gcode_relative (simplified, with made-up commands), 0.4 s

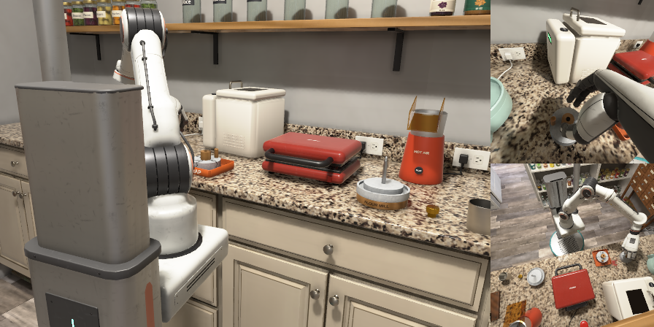R 661 378 121, 34 26 -90, 61 -79 0, 53, tips 21 29 176, 34 103 178, 9 103 178, -14 57 94, -31 55 84. Base. Camera -655 -477 425, 89 35 -28, 37 -93 1

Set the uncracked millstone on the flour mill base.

G91 G1 X-0.4 Y-2.0 Z-39.5 A0.2 B0.5 C0.0 S52.6
